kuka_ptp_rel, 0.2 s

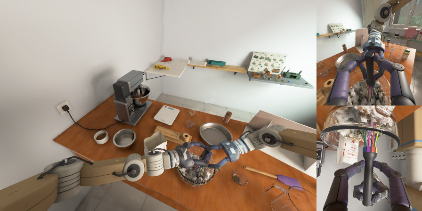R joints 71 48 -107 72 -31 55 -61, 379 -209 192, -14 87 -48, -99 -16 -1, 14, tips 0 -16 146, 0 15 146. L joints 45 5 -86 84 3 -8 136, 378 -199 269, 32 -94 -16, -95 -32 1, 14, tips 0 16 146, 0 -15 145. Torso joints 743. Base. Head 1 38. Camera 101 -1 726, 79 2 -62, 3 -100 0

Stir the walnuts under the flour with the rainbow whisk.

R: PTP_REL {A1 1.32, A2 -7.05, A3 -1.55, A4 -10.52, A5 -0.15, A6 5.18, A7 0.85}
R: GRIP(0.1)
L: PTP_REL {A1 2.95, A2 -0.02, A3 1.68, A4 -5.26, A5 -2.62, A6 4.96, A7 2.62}
L: GRIP(0.0)
